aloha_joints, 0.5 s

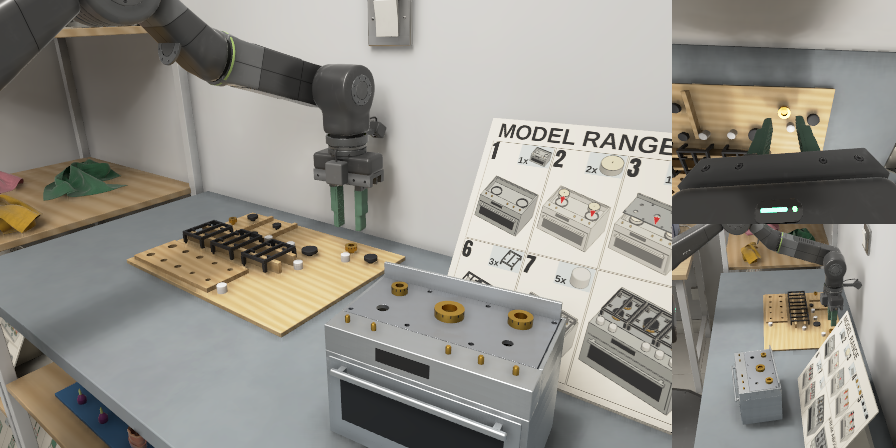R joints 13 71 37 0 72 -10, 747 -227 68, 0 0 -100, -5 -100 0, 33. Torso joints 482. Base. Camera 5 -650 393, 80 49 -36, 51 -86 -4
[0.228, 1.238, 0.639, -0.002, 1.263, -0.174, 0.30, 0.482, 0.000, 0.000, 0.000]

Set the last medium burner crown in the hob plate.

[0.228, 1.251, 0.640, -0.001, 1.246, -0.174, 0.30, 0.482, 0.000, 0.000, 0.000]
